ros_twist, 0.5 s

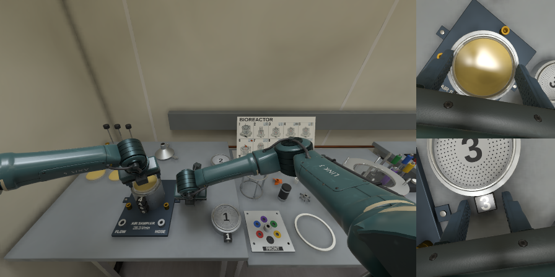R 496 -104 19, 37 -14 -92, -36 -93 0, 45. L 555 59 130, 42 3 -91, 10 -100 1, 86. Base. Camera 112 -30 572, 78 -28 -56, -34 -94 0

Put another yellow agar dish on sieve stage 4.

right_twist: {linear: {x: -0.001, y: 0.000, z: -0.001}, angular: {x: 0.00, y: 0.00, z: 0.00}}
right_gripper: {position: 0.017}
left_twist: {linear: {x: 0.000, y: 0.000, z: -0.001}, angular: {x: -0.01, y: 0.00, z: 0.00}}
left_gripper: {position: 0.101}
cmd_vel: {linear: {x: 0.000, y: 0.000}, angular: {z: 0.000}}
